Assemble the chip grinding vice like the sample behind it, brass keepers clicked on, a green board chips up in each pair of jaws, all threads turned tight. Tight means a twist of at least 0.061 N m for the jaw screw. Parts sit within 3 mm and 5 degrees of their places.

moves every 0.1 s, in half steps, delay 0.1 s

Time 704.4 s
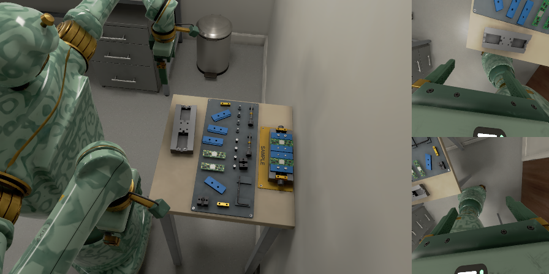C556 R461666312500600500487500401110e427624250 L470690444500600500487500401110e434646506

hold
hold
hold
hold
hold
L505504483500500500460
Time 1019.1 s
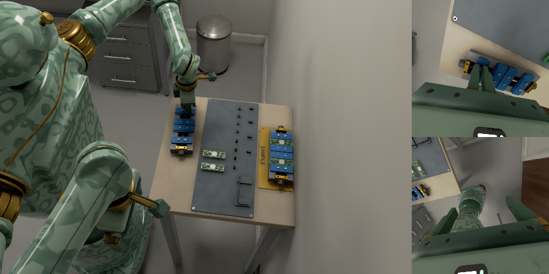C556 R461666312500600500487500401110e427624250 L486729434500600500486500401007e455651496

L500500500500618498500
L500500500502616500500
L500500500502614500500
L498500500500614498500
L498500500500616498500
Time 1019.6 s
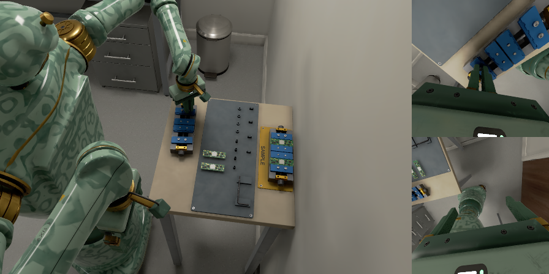C556 R461666312500600500487500401110e427624250 L486729434500600500405500468007e454653496

L498500500500616500500e500502500
L498500500502616500500
L498500500500616498500
L498500500500616498500
L498500500500618500500
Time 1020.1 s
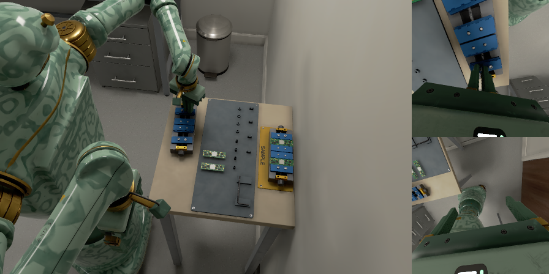C556 R461666312500600500487500401110e427624250 L486729434501600499429501570007e454655497

L498500500502616500500
L498500500502616500500e500504500
L498500500500616500500
L498500500500616500500
L498500500500614500500
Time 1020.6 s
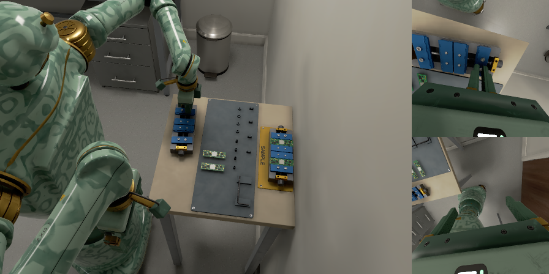C556 R461666312500600500487500401110e427624250 L486729433501600500532500595007e454657497

L498500500500614500500
L498500500500608500500e500500500
L498500500502600500500
L498500500502578500500
L498500500500554500510
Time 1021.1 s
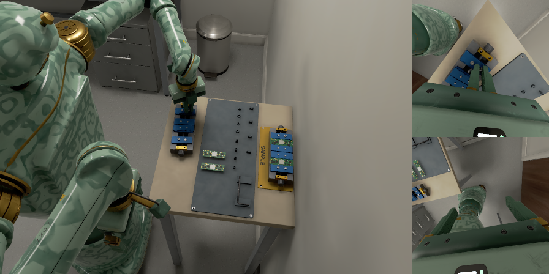C556 R461666312500600500487500401110e427624250 L486729433500600500597500524007e454658497

L498500500500528500505
L498498500500508500500
hold
L500498500500494500500
L500496500500470500500
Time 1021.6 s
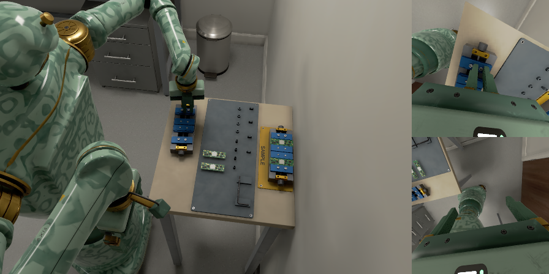C556 R461666312500600500487500401110e427624250 L485729433500600500600500506012e453658497

L500492500498442500500
L500494500498416500500
L500498500500398500500
L500500500500390500500e505490497
L500498500500388500500
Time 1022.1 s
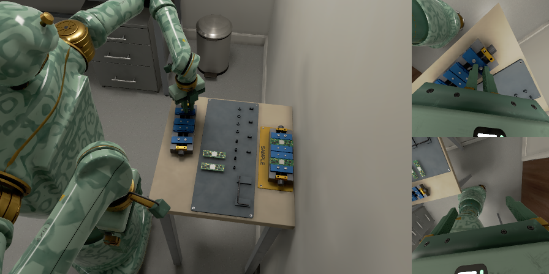C556 R461666312500600500487500401110e427624250 L485728433500600500572500570012e453657497

L500498500500388500500
L498500502498388500500
L498500502498388500500e500492498
L500498500500388500500
L500498498500388500500
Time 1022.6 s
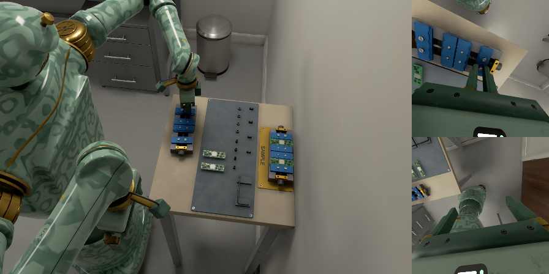C556 R461666312500600500487500401110e427624250 L485728434501600499473501596012e454654497

L500500500500388500500
L500500502498388500500e503488496
L500498500498388500500
L498498500498388502500
L498500500500388502500
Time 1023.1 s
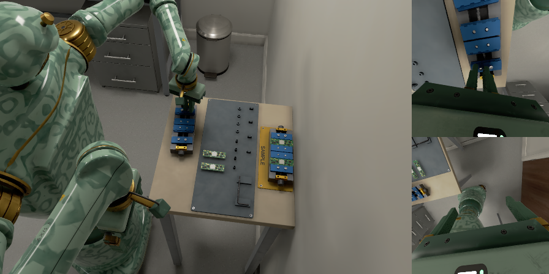C556 R461666312500600500487500401110e427624250 L486728433501600499403501523012e454652496

L500500500500388500500
L500498500500390500500
L498498500498390500500e503488496
L498500500498388500500
L498500502500388502500
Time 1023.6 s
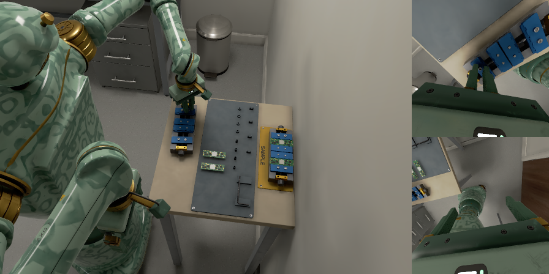C556 R461666312500600500487500401110e427624250 L486728434501600500433501426012e455650496

L500500502500386502500
L500498500498388500500
L500498500498388500500e503490494
L498500500500390500500
L500500500500390500500e500504500
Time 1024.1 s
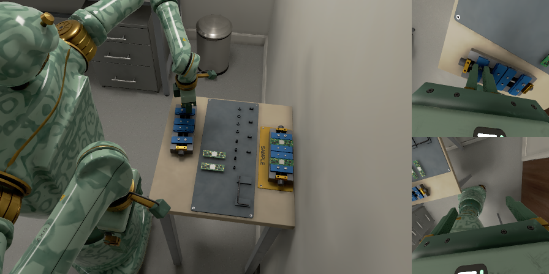C556 R461666312500600500487500401110e427624250 L486728434500600500533500406012e456648495

L500498500498388500500
L498498502498396500500
L498500500500436500500
L500500500500478500500
hold
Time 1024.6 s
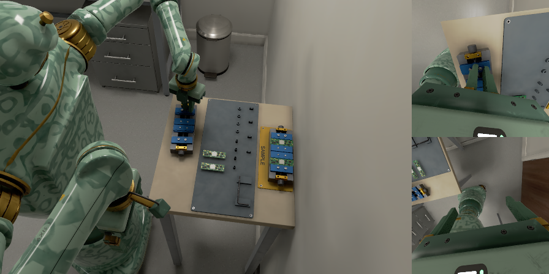C556 R461666312500600500487500401110e427624250 L486728434500600500592500460012e455648495

L500498500500500500500
hold
hold
L498502500
L498506500
L498506500498502500500
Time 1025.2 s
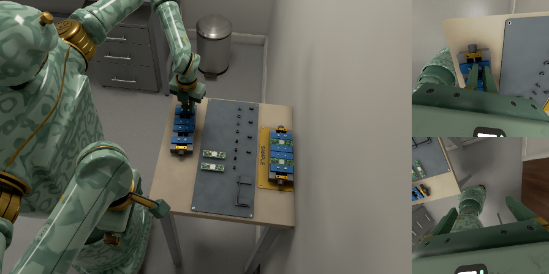C556 R461666312500600500487500401110e427624250 L486728434500600500592500460012e456648495

L500502500498502500488
L500500500500500500500
hold
hold
L498500500500506500500
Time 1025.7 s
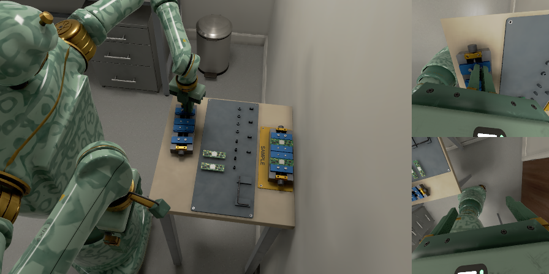C556 R461666312500600500487500401110e427624250 L486729434500600499591499460006e455649495

L498500500500542500500
L500500502500582500500
L500500502500604500500
L498500500500612498500
L498500500502616498500
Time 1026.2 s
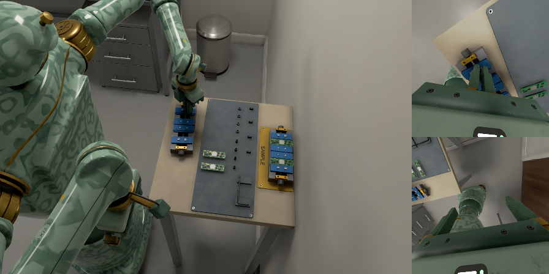C556 R461666312500600500487500401110e427624250 L485729434500600499549499413006e455651496

L500500500502616500500e502500500
L500500500502616500500
L500500500500618500500
L500500500500616500500
L498500500500616498500
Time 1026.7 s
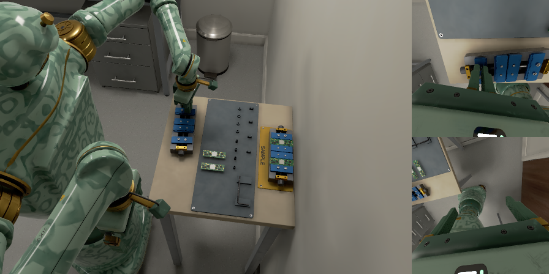C556 R461666312500600500487500401110e427624250 L485729434500600500444500417006e455653496

L498500500502616498500
L498500500502618500500
L498500498500618500500
L498500500500616500500e500504498
L498500500502614500500
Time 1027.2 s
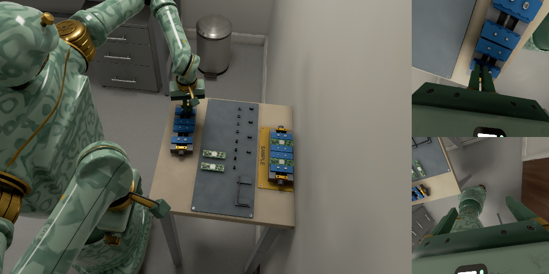C556 R461666312500600500487500401110e427624250 L486729434501600500401501513006e454655497

L498500500502616500500
L498500500500618500500
L498500500500616500500
L496500499500614500500
L496500499500616500500e498502502
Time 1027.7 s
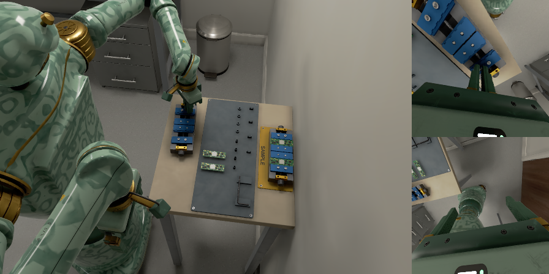C556 R461666312500600500487500401110e427624250 L486729434501600500467500594006e453657497

L496500499500616500500
L496500499502616500500
L496500499502616500500
L496500499500614500500
L496500499500610500500
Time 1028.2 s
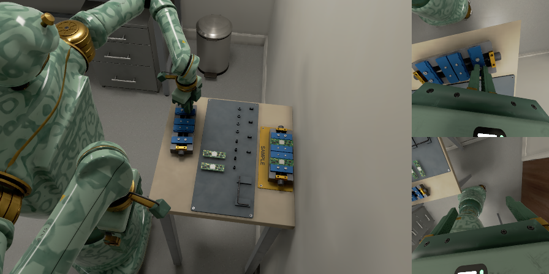C556 R461666312500600500487500401110e427624250 L486729433501600500569499572006e453659497

L498500500500600500500e500500498
L498500500500578502500
L498500500500554500510
L498500500500528500506
hold
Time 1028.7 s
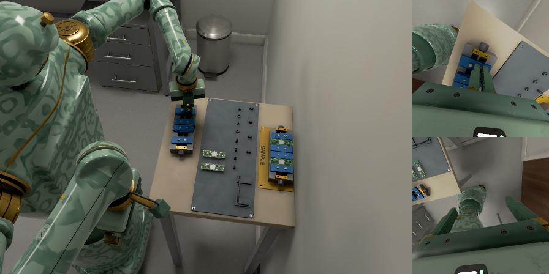C556 R461666312500600500487500401110e427624250 L485729433501600499600499507016e453659497

hold
L500498500500494500500
L500494500500470500500
L500492500500442500500
L500494500500416500500
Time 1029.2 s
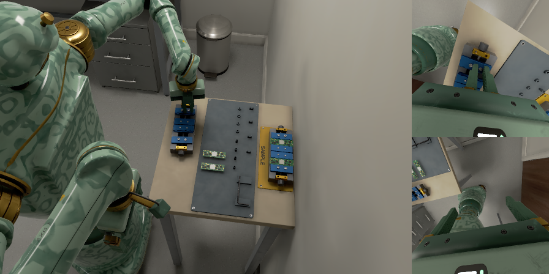C556 R461666312500600500487500401110e427624250 L485729433500600499598500521012e453659497

L498496500500396500500
L498498500500390500500
L500500500500390500500e504486499
L500500500500390500500
L500498500500388500500
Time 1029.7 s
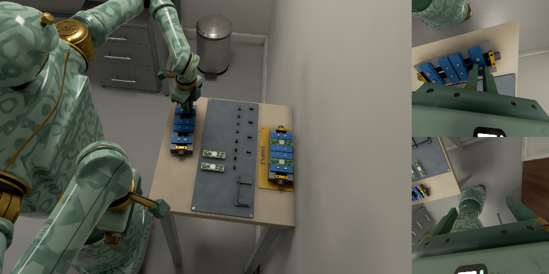C556 R461666312500600500487500401110e427624250 L485728433501600500536500593012e454656497

L498498500498388500500
L500500502498388500500
L500500502500390500500
L500498500500388500500
L498498500500386500500e505486497
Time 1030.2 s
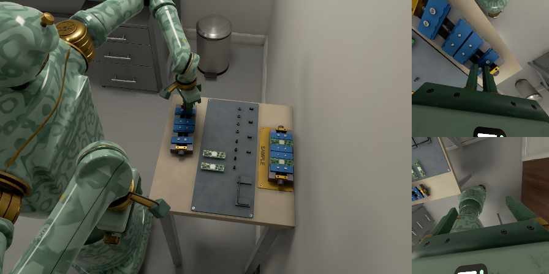C556 R461666312500600500487500401110e427624250 L485728434501600500436501577012e453655497

L498500500500388500500
L500500500498388500500
L500500500498388502500
L498500500500388502500
L498498500500390500500
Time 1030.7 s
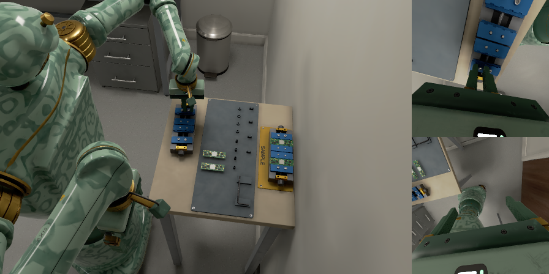C556 R461666312500600500487500401110e427624250 L485728434500600500402500481012e454653496

L500498500500388500500e502488498
L500498500498388500500
L500500500498388500500
L498500502500388502500
L500498500500390502500e505488495
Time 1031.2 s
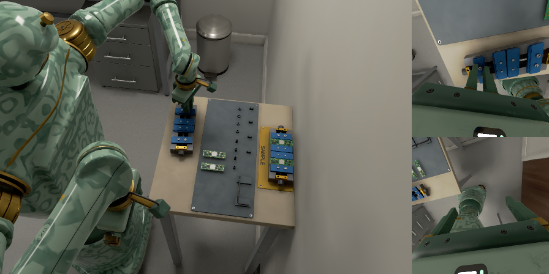C556 R461666312500600500487500401110e427624250 L485728434500600500470500405012e455651496

L500498500500388500500
L500500500500388500500
L498500500498388500500
L500498500498390500500
L500498500500396500500e502488498
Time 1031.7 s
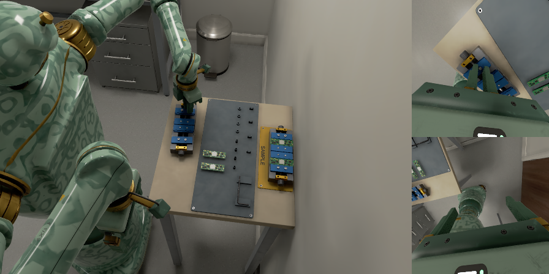C556 R461666312500600500487500401110e427624250 L485728434500600499568499427012e455649496

L498500500500434500500
L498500500500478500500
hold
hold
L500502500
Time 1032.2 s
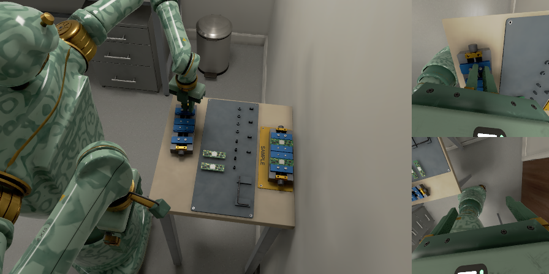C556 R461666312500600500487500401110e427624250 L485728434500600499592500460012e455648495

L500504500
L500504500
L500502500500500498488
hold
hold
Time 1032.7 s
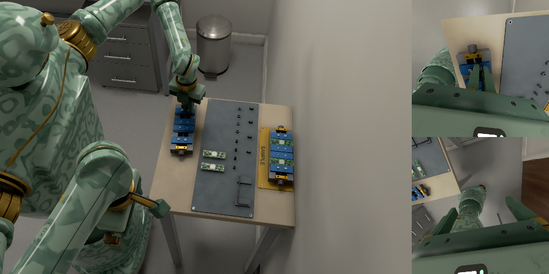C556 R461666312500600500487500401110e427624250 L486729434501600500591499460007e456648495

hold
L500500500500508500500
L498500500500546500500
L498500500500586500500
L500500502500604500500
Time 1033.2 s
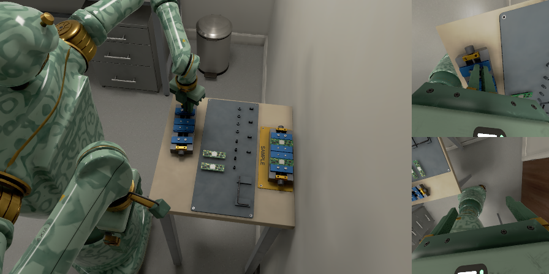C556 R461666312500600500487500401110e427624250 L486729434501600499572499431007e455649495

L500500502502606500500
L498500500502608500500
L498500500500608500500e500500500
L498500500500608500500
L498500500502608498500
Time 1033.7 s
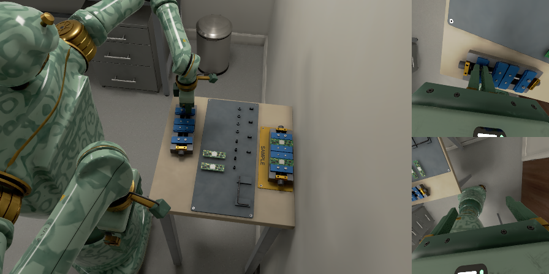C556 R461666312500600500487500401110e427624250 L486729434500600499479499402007e455651496

L498500500502608500500
L498500500500606500500
L498500500500606500500
L498500500502608500500
L498500500502608500500
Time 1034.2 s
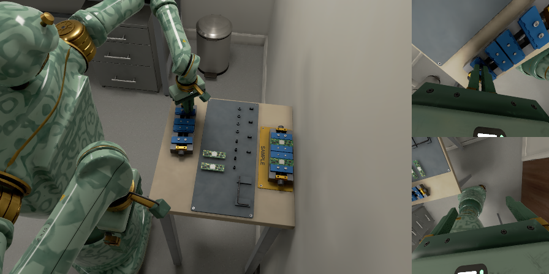C556 R461666312500600500487500401110e427624250 L486729434500600500405500467007e455653496

L498500500500608500500
L498500500500608500500e497502504
L498500500500606498500
L498500500500598498500
L498500500500586500500
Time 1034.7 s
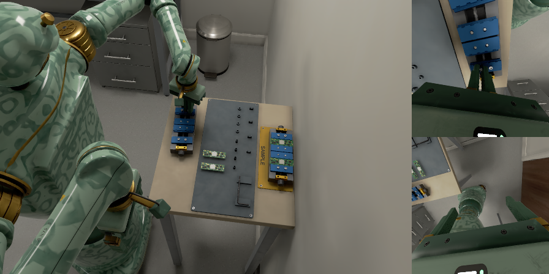C556 R461666312500600500487500401110e427624250 L485729433501600500421501562006e454655497

L498500502502572500500
L500500500502560500500
L500500500500548500500
L500500500500540500500
L500500500500534500500
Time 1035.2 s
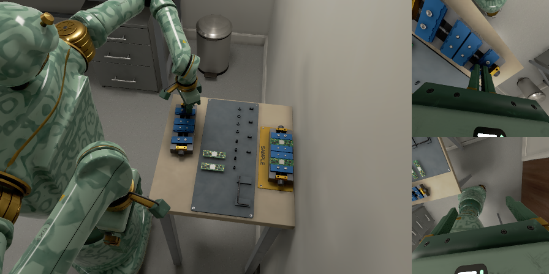C556 R461666312500600500487500401110e427624250 L485729433500600500464500593006e454656497

L500500500500530500500
L500500500500518498500
hold
L500500500500502500500
hold
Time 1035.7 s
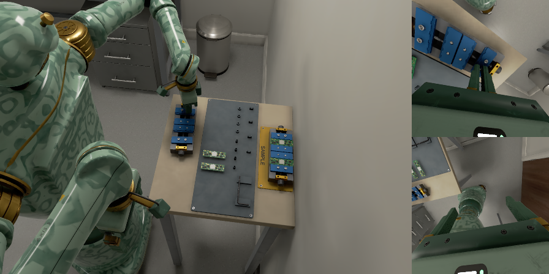C556 R461666312500600500487500401110e427624250 L485729434501600500478500598006e454657497

hold
L500500500500526500500
L500500500500552500500e500496500
L500500500500554500500
L500500500500546500500
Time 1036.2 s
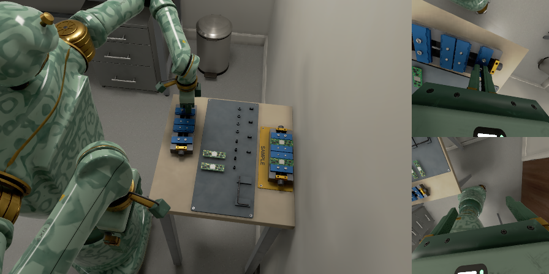C556 R461666312500600500487500401110e427624250 L485729434501600500507500600006e454656497

L498500500500538500500
L498500500500532500500
L498500500500528500500
L498500500500524500500
L498500498500514500500
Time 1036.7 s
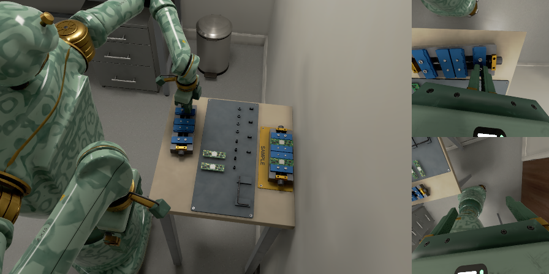C556 R461666312500600500487500401110e427624250 L485729434501600500535500594006e453657497

hold
hold
L500500500
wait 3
L498500500500500500510
L498500500500500500506
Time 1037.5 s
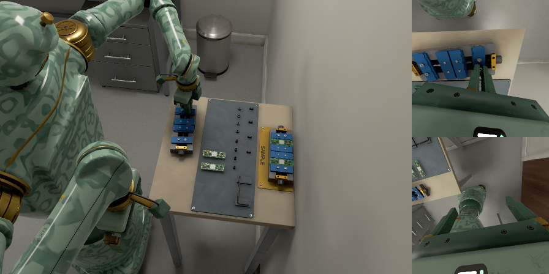C556 R461666312500600500487500401110e427624250 L485729434501600500537500593006e453657497

hold
L500498500
L500496500
L500492500
L501486496
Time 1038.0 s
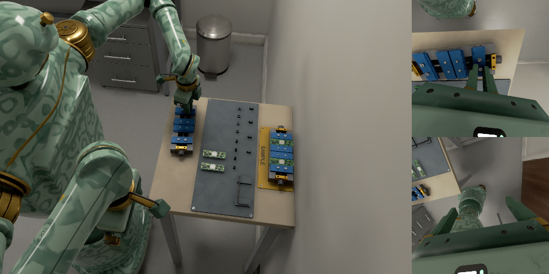C556 R461666312500600500487500401110e427624250 L485728434501600500537500593012e453657497

L504478490
L507476481500494500540
L512480465500482500540
L520486449500464500540
L526492437500442500530
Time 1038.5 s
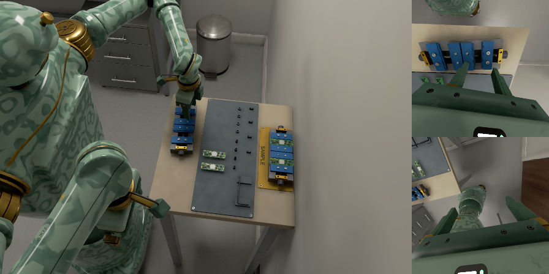C556 R461666312500600499487500401110e427624250 L488723426501600500523500597069e460654492

L527496429500426500500
L527498429498418498500
L525500433498414498500e549480435
L524500435498414500500e543478436
L524498435498416500500e536478437
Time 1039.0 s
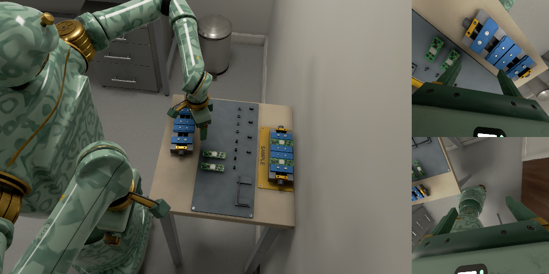C556 R461666312500600499487499401110e427624250 L496723407501600500449500586082e474650474

L524498435498416500500
L525500433500416500500
L527500431500420500500
L527500431498430500500
L522502441498448500500
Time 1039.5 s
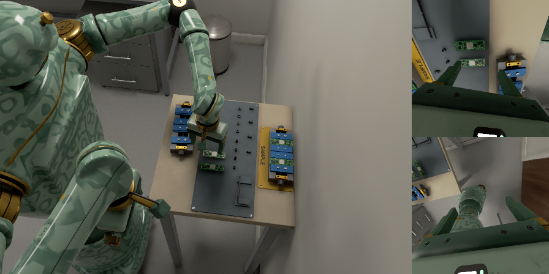C556 R461666312500600499487499401110e427624250 L503723388500600501404500527082e483645454

L517508456498468500500
L511516469498486500500
L507518481
L503514492
L500510498500500498500
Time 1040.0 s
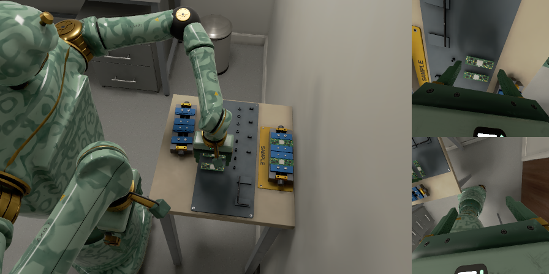C556 R461666312500600500487500401110e427624250 L506727380500600500401500512082e485648446

L498506502
L498502502
hold
L500500500
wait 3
L500516502
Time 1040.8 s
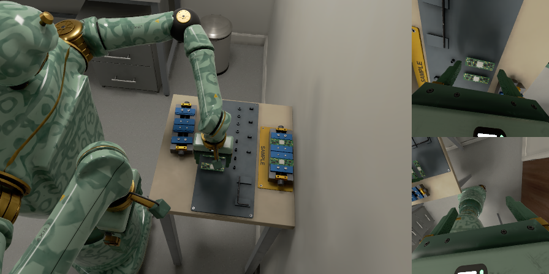C556 R461666312500600500487500401110e427624250 L506728380501600500401501512082e485648445

L501534504
L499536504
L500526502
L500516500
L500506500
